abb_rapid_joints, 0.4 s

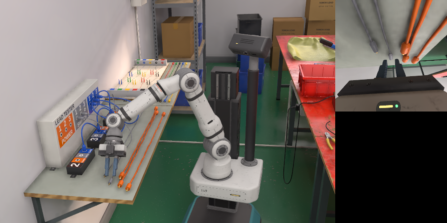R joints 53 17 101 47 52 90, 501 -368 38, 63 12 -77, -18 98 0, 21. Torso joints 228. Base. Camera 1663 315 897, -86 -30 -41, -31 95 -5
MoveAbsJ [52.7,16.7,101.4,46.8,52.0,90.2], vmax, fine, tool0;
g_MoveTo 21.5;
Set_torso [227.8];
Set_base [0.0,0.0,0.0];

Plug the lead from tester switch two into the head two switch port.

MoveAbsJ [52.0,18.8,102.8,48.9,49.5,87.1], vmax, fine, tool0;
Set_base [-0.1,0.0,0.0];
